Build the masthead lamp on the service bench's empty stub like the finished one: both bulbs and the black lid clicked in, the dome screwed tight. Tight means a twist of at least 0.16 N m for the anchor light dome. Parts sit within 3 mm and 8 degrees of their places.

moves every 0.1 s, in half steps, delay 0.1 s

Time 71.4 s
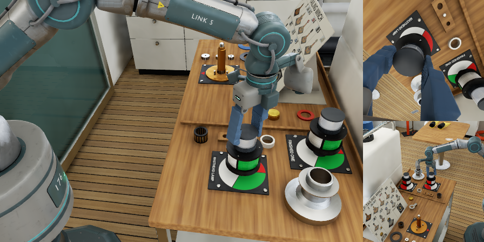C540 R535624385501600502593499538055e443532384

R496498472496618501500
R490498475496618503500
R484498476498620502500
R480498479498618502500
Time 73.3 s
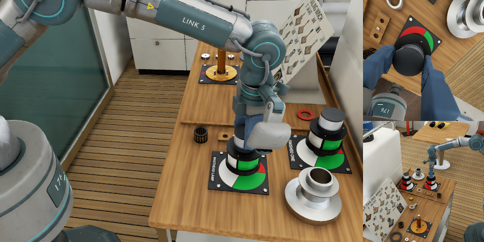C540 R530624375500600500516500401065e440528380

R502498500500484500500
R505498503500466500500
R511498506500444500500
R516498510500424500500
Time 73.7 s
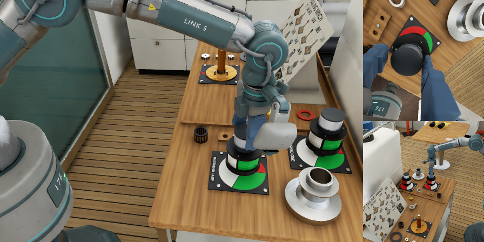C540 R531624374500600500526500403068e441529380

R519496517500402500500
R518496523500388500500
R515498528500382500500
R509498531500380500500
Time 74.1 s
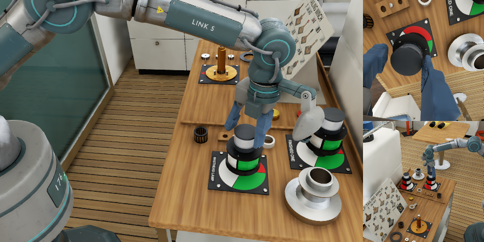C540 R535624377500600500578500437068e444533381

R503498534500380500500
R497496533500380500500
R489496532502380500500
R482496529502380502500
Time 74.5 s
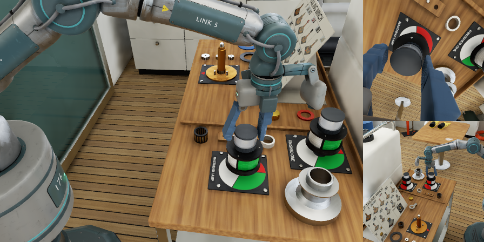C540 R537624383500600499599500515068e444534384

R478498526500380502500
R473498522500382502500
R470496517502382500500
R467496509502380500500
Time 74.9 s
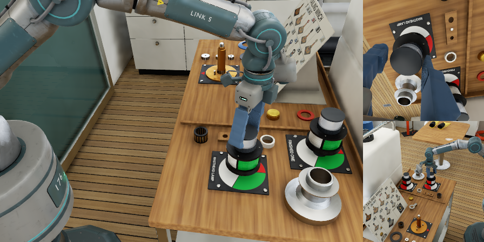C540 R532624389500600499547501588068e441529387

R466496501500380502500
R465498497500380502500
R468498491500380502500
R469496483500380502500
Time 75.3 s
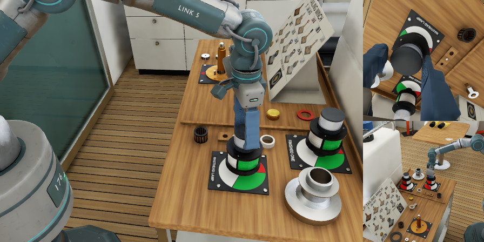C540 R527624390500600500476500597068e438525387

R474496478500380502500
R480496475500380502500
R485498472500380502500
R491498469500380502500
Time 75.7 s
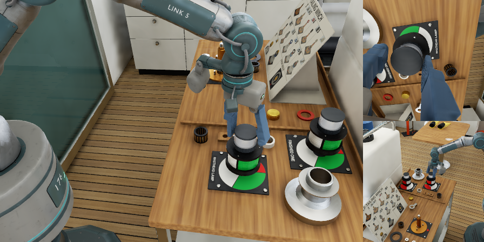C540 R522624385500600500408500538068e434521385

R497498468500382500500
R503496469500382500500
R510498472500380500500
R516498475500382502500
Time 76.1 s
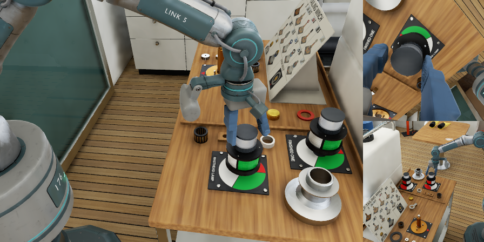C540 R522624379500600500405500468068e434521382

R519498481500392500500
R518496487500408500500
R514496496500430500500
R510498500498450500500
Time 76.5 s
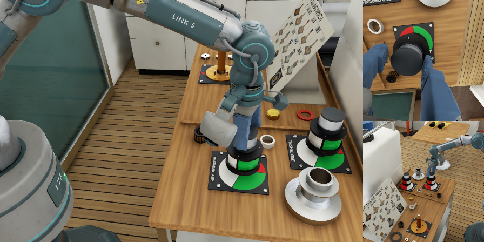C540 R526624375500600500452500412068e437524380

R507498503498474498500
hold
hold
R496498503500500500476
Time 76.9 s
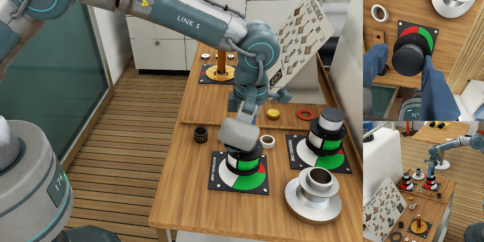C540 R527624375500600500474500403068e438526380

R496498503502502500500
R495498505502516500500
R491498506500534500500
R485498506500556500500
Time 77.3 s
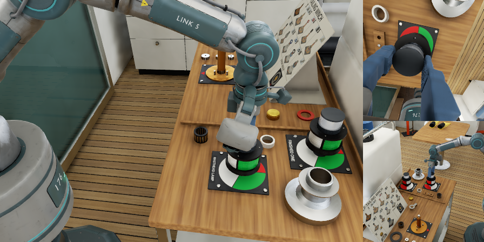C540 R527624375500600500470500404056e438525380

R481498511500576498500
R480498515500598498500
R481498521500612500500
R484498527500618500500
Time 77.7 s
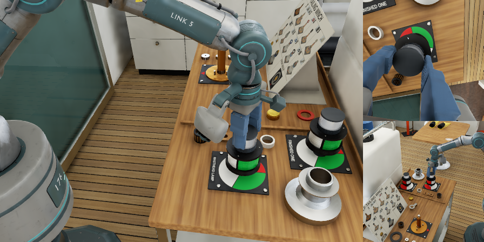C540 R524624377501600500422500438055e435522382

R488498528502614500500
R494498523502588500500
R498498498500492500500
hold
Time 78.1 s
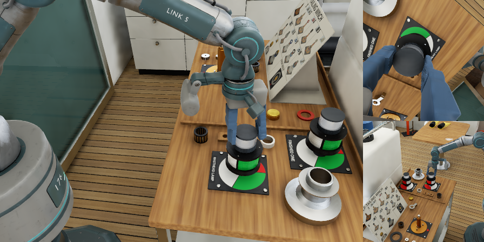C540 R522624382500600499400500501055e435521383

hold
hold
hold
R498496502500502500500
R496496503500504500500
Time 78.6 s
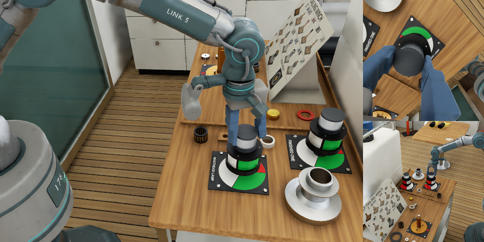C540 R522624380500600499402500480055e435521383

R496496503500504500500
R496496503500504500500
hold
hold
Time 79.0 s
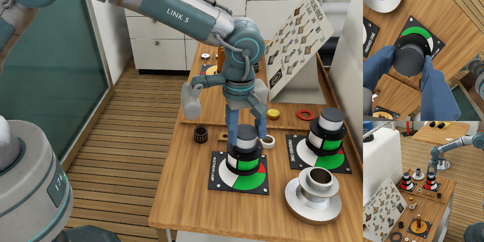C540 R522624380500600500402500483055e435521383

R498496502500502500500
R496496503500504500500
R496496503500506500500
hold
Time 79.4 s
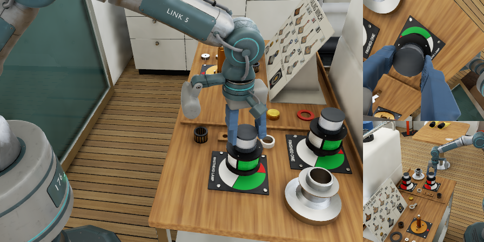C540 R522624380500600500401500485055e435521383

hold
R498496502500502500500
hold
hold
